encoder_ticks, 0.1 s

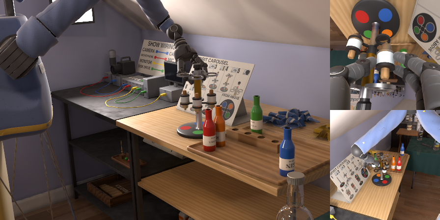R joints 130 -6 -141 93 -78 23 150, 820 -109 220, 18 -63 -76, 96 27 0, 32, tips 0 -28 176, 15 25 178, -15 28 178. Torso joints 580. Base. Camera 236 -2063 663, 21 94 -27, 97 -23 -6
3523,1984,449,3108,1156,2310,3758,32,0,-28,176,15,25,178,-15,28,178,580,0,0,2048

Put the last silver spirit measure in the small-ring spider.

3512,2004,438,3125,1169,2293,3766,17,0,-20,174,15,21,176,-15,21,176,579,0,0,2048
